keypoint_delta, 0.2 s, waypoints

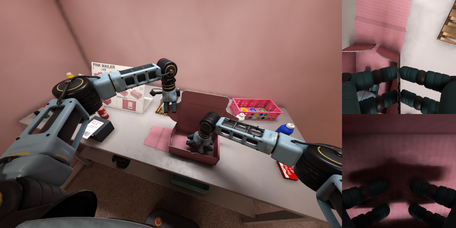R 148 575 318, -6 100 4, -96 -7 28, 26, tips 19 -22 109, 19 20 109, -19 20 109, -19 -20 109. L 4 410 436, 10 99 -5, 7 4 100, 0, tips 19 7 108, 19 -8 108, -19 -7 108, -19 8 109. Base. Head 17 45. Camera 573, 0 71 71, 100 0 0

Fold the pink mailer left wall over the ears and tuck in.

R503513497507501501487498507t500489509i500500500m500500500r500500500 L506501512505500498492499491t500497498i500505497m500504497r500495496 B500500500 E499500
